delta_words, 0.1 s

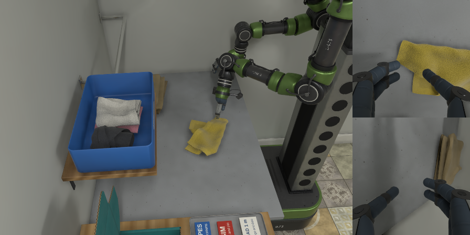R 192 878 1262, -66 74 -9, -74 -67 -10, 43, tips 0 -31 146, 12 29 147, -12 30 147. L 168 916 1010, -4 100 8, -32 6 -95, 39, tips 0 29 146, 12 -27 147, -12 -27 147. Base. Camera 1001, -2 68 73, 100 3 0

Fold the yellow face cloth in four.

R right 0 close 1t500499500i500501500m500501500 L right 6 down 26 away 25 tipnear 3 cw 4 tipleft 1 open 1t500499500i500501500m500500500 B500500500
